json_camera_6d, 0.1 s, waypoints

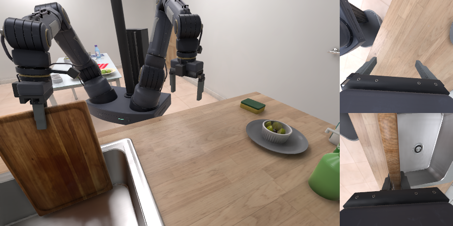R -356 27 456, -11 94 33, 41 35 -84, 20. L 60 -78 622, 2 86 52, 77 32 -56, 110. Camera 1318, -2 -85 -52
{"right": {"position": [-0.356, 0.027, 0.456], "rotation": [0.906, -0.042, 0.421, 0.408, 0.346, -0.845], "gripper": 0.020}, "left": {"position": [0.060, -0.078, 0.622], "rotation": [0.640, -0.410, 0.650, 0.768, 0.317, -0.556], "gripper": 0.110}}

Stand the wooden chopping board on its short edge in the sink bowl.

{"right": {"position": [-0.355, 0.023, 0.456], "rotation": [0.905, -0.038, 0.425, 0.410, 0.354, -0.841], "gripper": 0.010}, "left": {"position": [0.060, -0.078, 0.622], "rotation": [0.634, -0.410, 0.656, 0.773, 0.313, -0.551], "gripper": 0.110}}
